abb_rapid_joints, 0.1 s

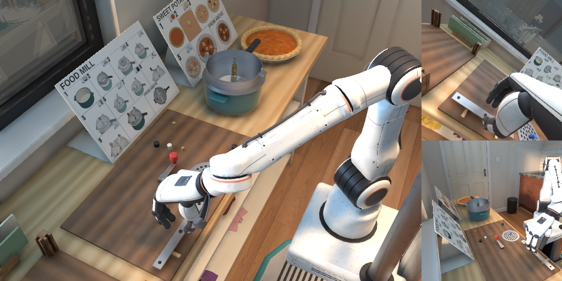R joints -51 -4 119 -55 55 60, 450 336 69, 1 0 -100, 100 1 1, 34, tips 21 39 176, 34 94 178, 9 94 178, -14 57 93, -31 56 85. Torso joints 368. Camera 67 851 999, 34 -63 -70, -88 -47 -1
MoveAbsJ [-51.0,-4.4,119.0,-54.7,54.6,59.6], vmax, fine, tool0;
g_MoveTo 34.0;
Set_thumb [20.8,38.6,176.4];
Set_index [33.9,94.1,178.0];
Set_middle [8.6,93.8,177.6];
Set_ring [-13.9,57.4,93.4];
Set_little [-30.6,55.8,84.7];
Set_torso [368.1];

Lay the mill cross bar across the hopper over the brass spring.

MoveAbsJ [-50.7,-4.2,119.4,-54.5,53.9,59.7], vmax, fine, tool0;
g_MoveTo 34.1;
Set_thumb [20.9,38.4,176.4];
Set_index [33.2,94.2,177.4];
Set_ring [-13.9,57.2,93.5];
Set_little [-30.5,55.9,84.3];
